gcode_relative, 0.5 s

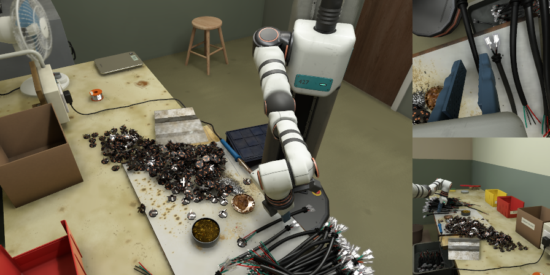R 535 -27 35, -24 25 -94, 73 69 -1, 26. Camera 1051 -100 725, -73 -21 -65, -28 96 0

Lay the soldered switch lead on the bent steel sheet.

G91 G1 X-1.9 Y-0.2 Z-17.6 A-0.2 B-0.4 C-0.6 S25.9
